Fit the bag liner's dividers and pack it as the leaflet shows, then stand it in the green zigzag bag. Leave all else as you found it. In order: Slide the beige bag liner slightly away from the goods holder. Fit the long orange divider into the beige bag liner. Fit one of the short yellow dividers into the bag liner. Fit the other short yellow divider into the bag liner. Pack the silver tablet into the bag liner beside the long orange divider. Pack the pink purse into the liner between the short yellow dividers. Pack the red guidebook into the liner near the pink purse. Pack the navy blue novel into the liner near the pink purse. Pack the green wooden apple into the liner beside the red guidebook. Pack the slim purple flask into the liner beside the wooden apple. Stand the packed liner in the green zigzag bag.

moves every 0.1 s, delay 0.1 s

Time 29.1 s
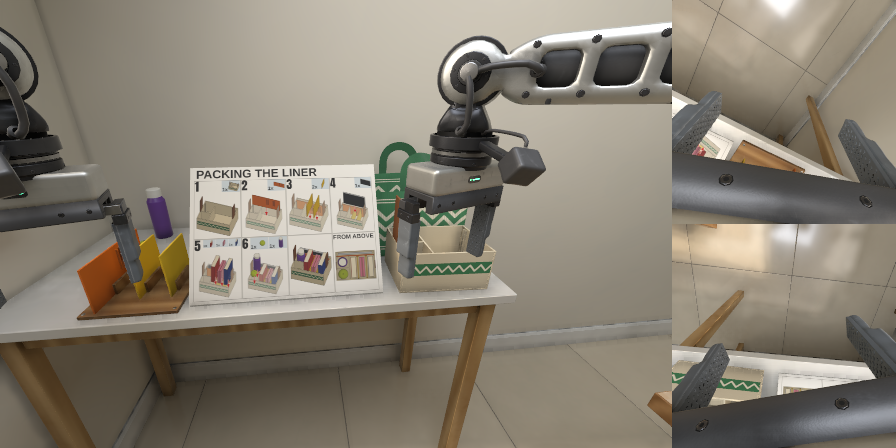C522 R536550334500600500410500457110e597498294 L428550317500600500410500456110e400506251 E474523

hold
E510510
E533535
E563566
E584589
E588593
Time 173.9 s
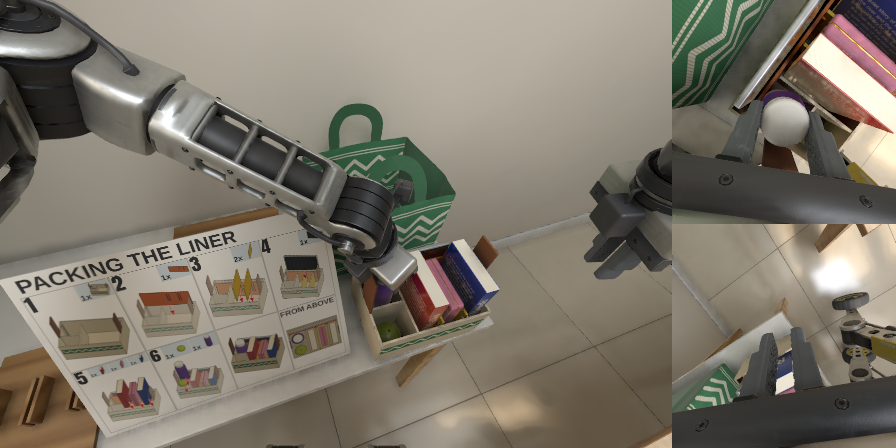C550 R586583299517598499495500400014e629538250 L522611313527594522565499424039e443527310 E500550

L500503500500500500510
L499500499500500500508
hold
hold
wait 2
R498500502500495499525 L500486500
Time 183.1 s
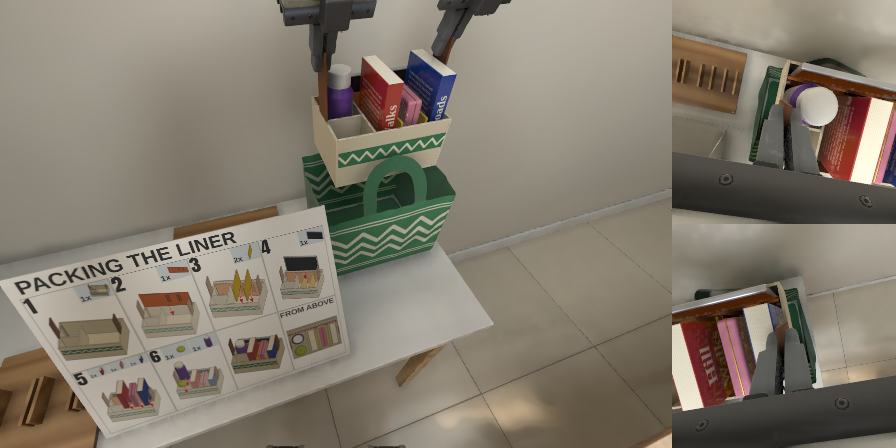C550 R544554380488592536595500531003e588523301 L495554365488592537595500531004e441506305 E500550

R501543497 L500544497
R501543497 L500544497
R501543497 L501544496
R501542497 L501543496
R501542497 L500543496
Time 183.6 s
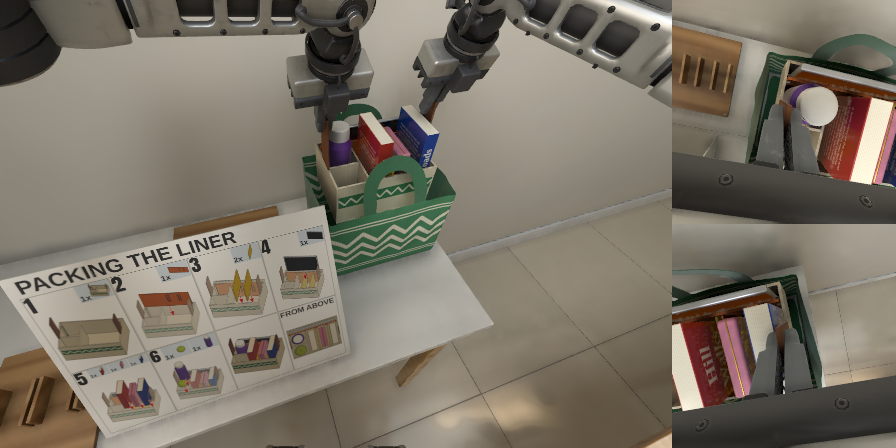C550 R544576379489592536595500531003e592534300 L495576364488592537595500531004e440518308 E500550

R501540497 L500541496
R501534497 L500535496
R501527497 L501527497
R501519498 L501519498
R501514499 L500515498
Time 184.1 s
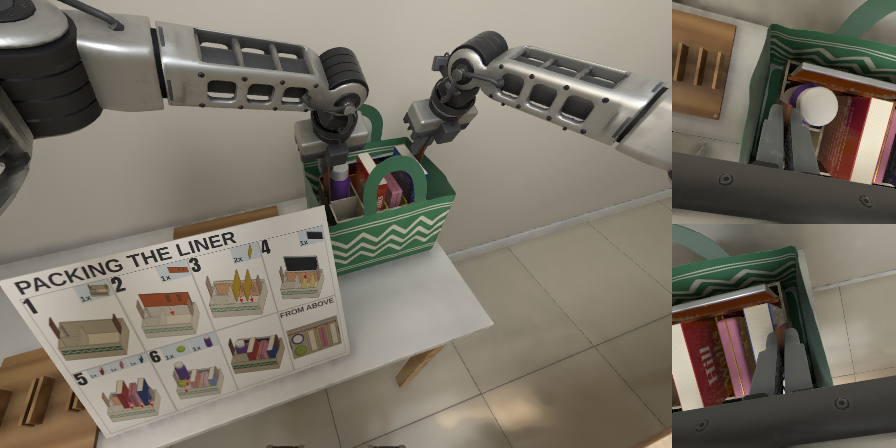C550 R544596378489592536595500531003e592543299 L496596363488592537595500531004e441527309 E500550

R500512499 L500513498
R500511499 L500512498
R500506499 L500506498
R500502499501500500522 L500502499500500500522
hold
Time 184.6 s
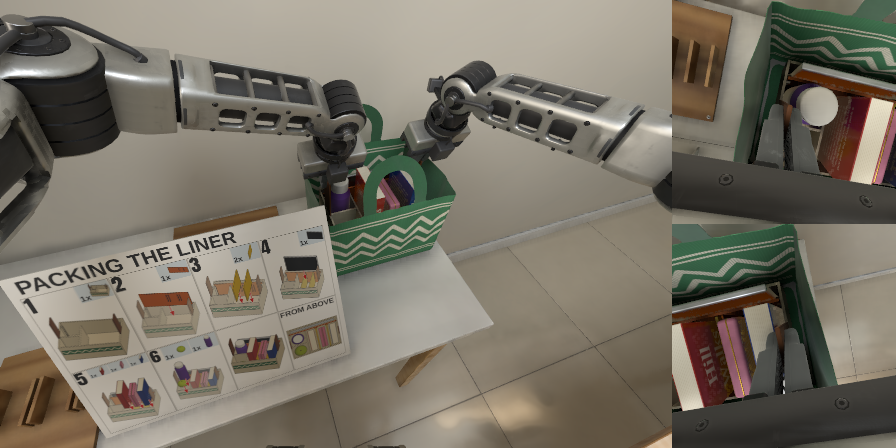C550 R544603378489593536595500531003e591545299 L496603363488592537595500531005e442530309 E500550

hold
hold
hold
hold
R500500500
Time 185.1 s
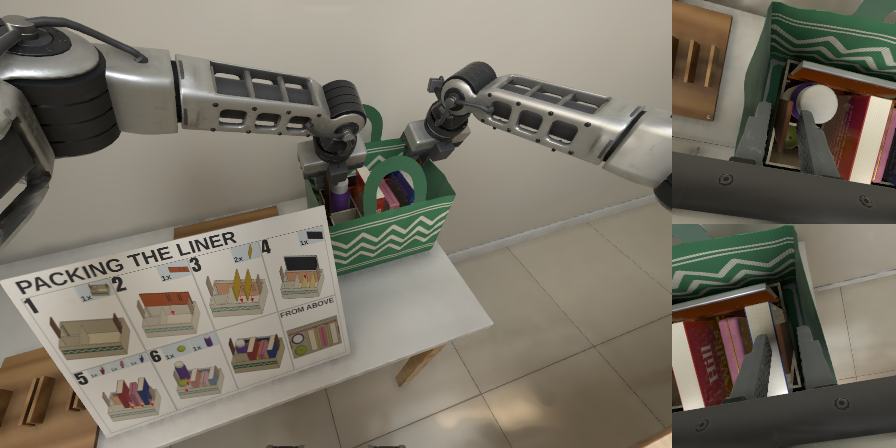C550 R544603378489592537595499531025e592546299 L496603363488592537595500531026e442530310 E500550

hold
hold
hold
R500487500 L500488500
R500474500 L500474500e498483499
